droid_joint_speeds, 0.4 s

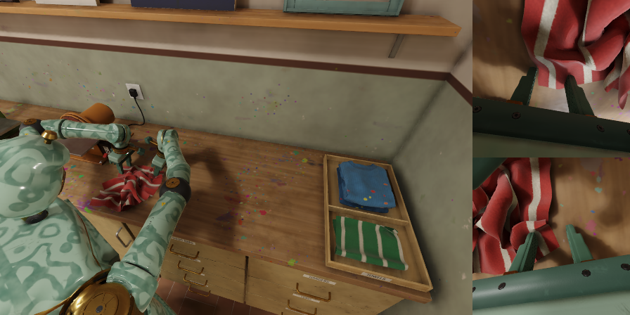R joints 100 -21 -92 39 -95 87 -83, 512 215 16, -19 39 -90, 91 42 -1, 44. L joints 114 67 -106 120 128 -118 23, 426 353 15, -11 21 -97, -94 -35 3, 44. Torso joints 218. Base. Camera 176 -494 738, 58 45 -68, 61 -80 -1

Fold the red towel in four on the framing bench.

[0.00, 0.03, 0.00, 0.07, -0.01, -0.03, 0.05, 0.65, 0.00, 0.01, 0.00, 0.02, 0.00, 0.00, 0.01, 0.68, 0.000, 0.000, 0.000, 0.000]
